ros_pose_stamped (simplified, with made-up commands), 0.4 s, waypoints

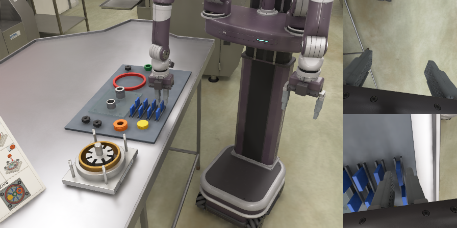R 417 -235 866, 0 0 -100, -33 94 0, 24. L 376 312 993, 0 0 -100, 0 100 0, 94. Base. Camera 1377 523 1630, -66 -49 -56, -58 82 -3
right_pose: {position: {x: 0.4169, y: -0.2349, z: 0.8663}, orientation: {x: 0.167, y: -0.986, z: 0.001, w: 0.000}}
right_gripper: {position: 0.0237}
left_pose: {position: {x: 0.3761, y: 0.3115, z: 0.9929}, orientation: {x: 0.000, y: -1.000, z: 0.000, w: 0.001}}
left_gripper: {position: 0.0940}
base: {forward: 0.0000, left: 0.0000, turn_left: 0.000}

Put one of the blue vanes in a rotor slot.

right_pose: {position: {x: 0.4169, y: -0.2351, z: 0.8656}, orientation: {x: 0.163, y: -0.987, z: -0.001, w: -0.004}}
right_gripper: {position: 0.0000}
left_pose: {position: {x: 0.3757, y: 0.3115, z: 0.9930}, orientation: {x: 0.000, y: -1.000, z: 0.000, w: 0.001}}
